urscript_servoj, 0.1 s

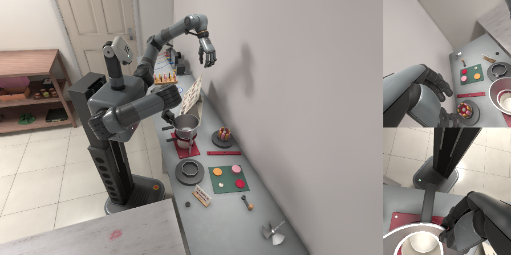R joints 120 4 -90 111 104 -64 -54, 283 183 186, 66 -5 -75, -75 -4 -66, 0, tips 17 38 123, 24 52 124, 6 53 124, -13 48 121. L joints 105 117 -63 112 134 -86 -13, 418 341 545, 0 0 -100, -71 70 0, 32, tips 17 -22 124, 26 -71 125, 6 -71 125, -15 -71 121. Torso joints 741. Base. Camera 510 -724 1023, -8 73 -68, 98 19 8
servoj([2.1019, 0.0704, -1.5771, 1.9379, 1.8126, -1.1222, -0.9474]) # right
rq_move(255) # right
set_thumb([0.017, 0.038, 0.123]) # right
set_index([0.024, 0.052, 0.124]) # right
set_middle([0.006, 0.053, 0.124]) # right
set_ring([-0.013, 0.048, 0.121]) # right
servoj([1.8374, 2.0396, -1.1045, 1.9634, 2.3436, -1.5033, -0.2249]) # left
rq_move(169) # left
set_thumb([0.017, -0.022, 0.124]) # left
set_index([0.026, -0.071, 0.125]) # left
set_middle([0.006, -0.071, 0.125]) # left
set_ring([-0.015, -0.071, 0.121]) # left
set_torso([0.741])
set_base([0.000, 0.000, 0.0000])

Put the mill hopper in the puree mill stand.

servoj([2.1015, 0.0609, -1.5756, 1.9454, 1.7958, -1.1271, -0.9246]) # right
set_thumb([0.023, 0.075, 0.102]) # right
set_index([0.022, 0.030, 0.113]) # right
set_middle([0.006, 0.043, 0.119]) # right
set_ring([-0.013, 0.046, 0.120]) # right
servoj([1.8376, 2.0419, -1.1043, 1.9663, 2.3444, -1.5024, -0.2246]) # left
rq_move(168) # left
set_thumb([0.016, -0.022, 0.124]) # left
set_base([0.000, 0.000, -0.0001])
